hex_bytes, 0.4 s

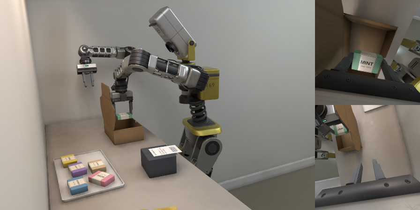R -407 226 1540, 17 91 -39, -92 1 -39, 30. L -201 369 1387, 0 100 0, 92 0 39, 79. Base. Camera 1371, -1 23 97, 100 4 0

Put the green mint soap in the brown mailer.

800800800800800800B9EAA279889D8008008005E9800800800
